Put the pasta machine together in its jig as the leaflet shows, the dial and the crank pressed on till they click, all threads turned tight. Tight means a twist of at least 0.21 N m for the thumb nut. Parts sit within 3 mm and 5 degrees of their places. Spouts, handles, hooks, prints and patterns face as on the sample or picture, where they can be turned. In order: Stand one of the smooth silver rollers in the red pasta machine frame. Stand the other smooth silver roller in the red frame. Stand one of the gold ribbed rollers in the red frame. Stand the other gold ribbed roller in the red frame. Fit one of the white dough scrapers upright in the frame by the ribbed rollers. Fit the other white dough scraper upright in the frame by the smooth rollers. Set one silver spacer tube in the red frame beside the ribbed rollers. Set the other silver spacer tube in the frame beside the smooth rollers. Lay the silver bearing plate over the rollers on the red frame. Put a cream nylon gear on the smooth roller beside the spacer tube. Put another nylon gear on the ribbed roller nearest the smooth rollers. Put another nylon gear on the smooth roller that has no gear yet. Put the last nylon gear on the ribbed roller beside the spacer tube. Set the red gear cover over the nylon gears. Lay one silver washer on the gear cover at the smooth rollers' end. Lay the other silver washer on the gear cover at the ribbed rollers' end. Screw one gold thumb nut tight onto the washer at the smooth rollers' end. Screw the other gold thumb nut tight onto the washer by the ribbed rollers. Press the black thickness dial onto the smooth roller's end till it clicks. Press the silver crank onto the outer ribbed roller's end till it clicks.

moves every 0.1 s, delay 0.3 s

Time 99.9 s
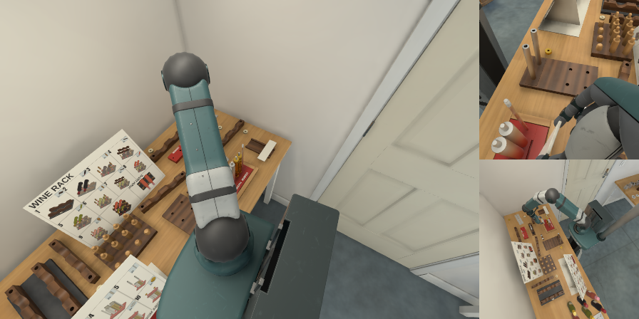C555 R475681392560579489441534427026t515518624i515574626m506544570e475575358 E435555

R512512511492498504500
R505505505496499502500
hold
R498500500
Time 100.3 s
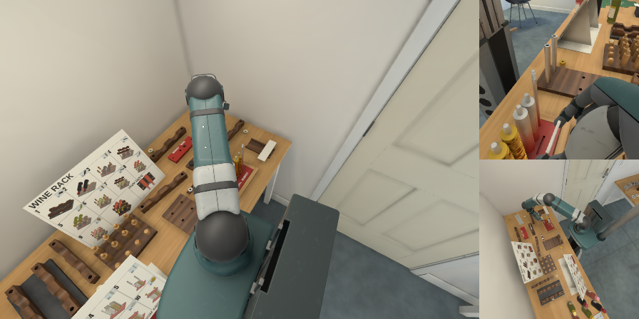C555 R484688399554581477445514418026t515518624i515574626m506544570e480594365 E435555

hold
hold
hold
Rt501504500i500496499m500500501
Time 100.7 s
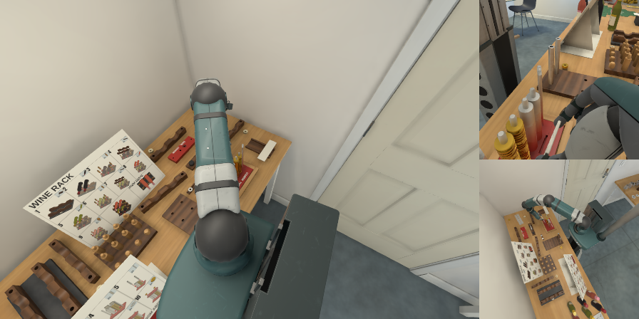C555 R485689400553581476445511417026t515518624i515574626m506544570e480595366 E435555

Rt501508499i501491498m501500500
Rt501513498i501487497m500500497
Rt501514498i501487498
Rm500500497
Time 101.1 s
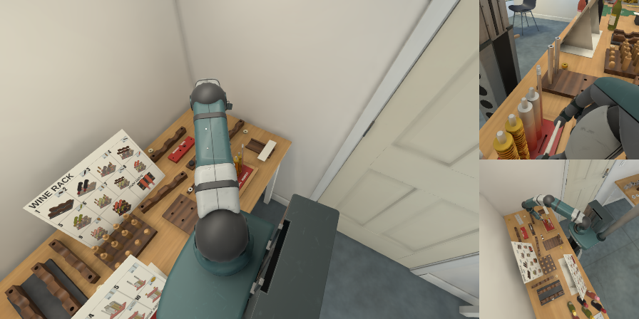C555 R485689400553581476445511417026t515518624i515574625m506544571e480595366 E435555

Rm500500497
Rm500500497
Rm500500497
hold
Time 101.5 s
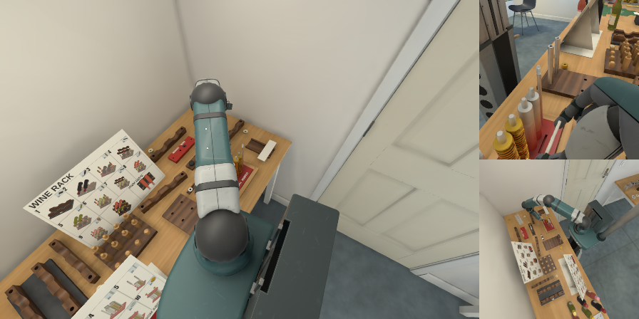C555 R485689400553581476445511417024t516519624i515573625m506544567e480595366 E435555

R501500499500499501500m500501498
R501501497
R502502495501499502500
R503503494502498503500
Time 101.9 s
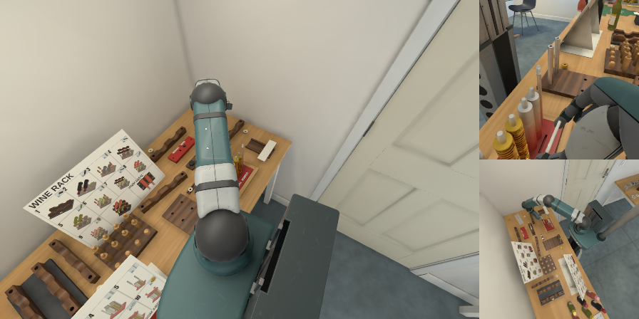C555 R485690400553581476445511417024t516519624i515573625m506544564e480595366 E435555

R505503492502498503500
R506504491502498503500
R507504491502498503500
R507504492501499503500
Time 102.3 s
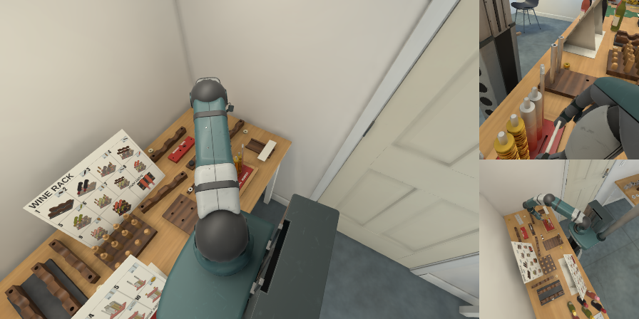C555 R486691398551584479447511416025t516519624i515573625m506545563e481591365 E435555

R507503494501500502500
R506502495
R504501496
R502500498
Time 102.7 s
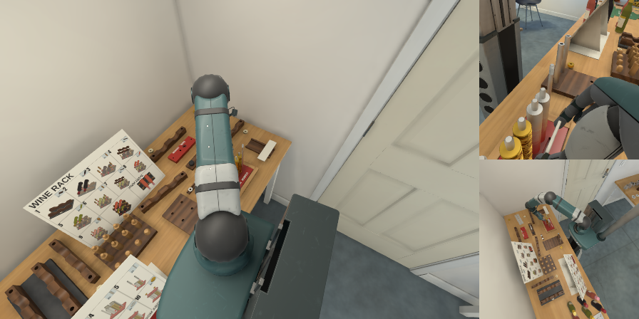C555 R489693395548586482448511415025t516519624i515573625m506545563e483587364 E435555

R501500499
Rt500513497
R500500500
hold
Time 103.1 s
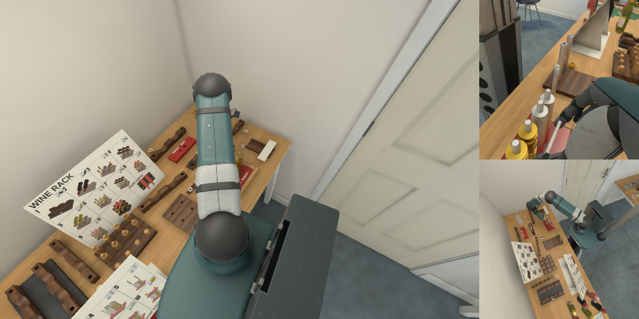C555 R490693393547586481447511416025t516519624i515573625m506545563e484587364 E435555

hold
hold
hold
hold
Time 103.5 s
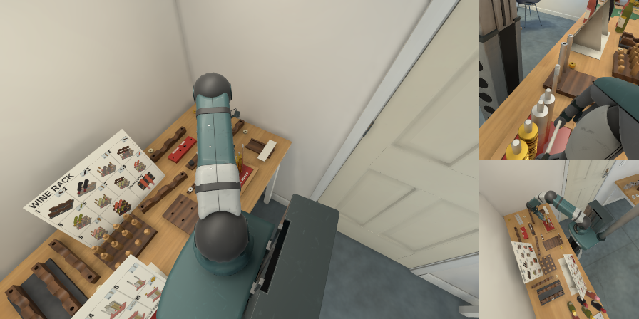C555 R490693393547586481447511416025t515520624i515573626m506545563e484587364 E435555

hold
R499500500
R499500501500501499500
R498500501
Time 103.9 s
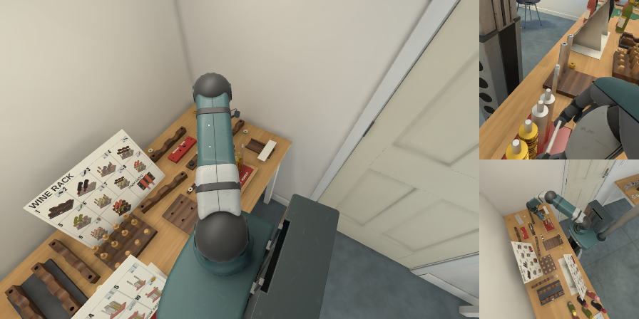C555 R490693393547586481447511416025t515520624i515573626m506545563e484587364 E435555

R498500501
R497500501500500499500
hold
R498501501499500499500
